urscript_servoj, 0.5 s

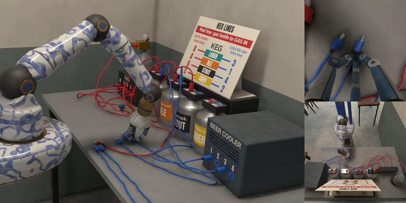R joints -23 59 -23 92 60 52 -52, 534 158 778, -10 39 -91, 97 26 1, 1, tips 0 -11 148, 6 4 148, -5 6 147. Torso joints 545. Base. Camera -122 -1206 1478, 45 83 -33, 89 -46 6
servoj([-0.3993, 1.0262, -0.3959, 1.6043, 1.0433, 0.9145, -0.9041])
rq_move(253)
set_thumb([0.000, -0.011, 0.148])
set_index([0.006, 0.004, 0.148])
set_middle([-0.005, 0.006, 0.147])
set_torso([0.545])
set_base([0.000, 0.000, 0.0000])

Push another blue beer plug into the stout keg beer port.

servoj([-0.3983, 1.0233, -0.3946, 1.6111, 1.0447, 0.9112, -0.9089])
rq_move(255)
set_thumb([0.000, -0.002, 0.144])
set_index([-0.002, -0.001, 0.143])
set_middle([0.000, 0.001, 0.144])
